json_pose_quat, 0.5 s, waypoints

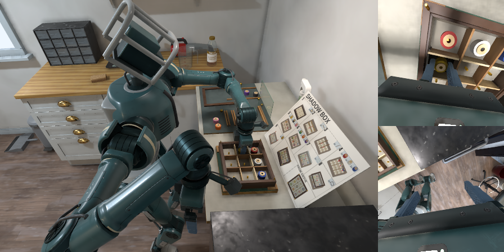R 298 -380 309, 0 1 -100, 0 -100 -1, 110. L 438 57 52, 0 0 -100, 20 -98 0, 29. Base. Camera 355 -660 834, -16 73 -67, 98 17 -5
{"right": {"position": [0.298, -0.380, 0.309], "rotation": [0.003, -1.000, -0.001, -0.001], "gripper": 0.110}, "left": {"position": [0.438, 0.057, 0.052], "rotation": [0.000, 0.995, 0.099, 0.002], "gripper": 0.029}, "base": [0.000, 0.000, 0.000]}

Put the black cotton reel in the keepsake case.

{"left": {"position": [0.438, 0.057, 0.058], "gripper": 0.044}}
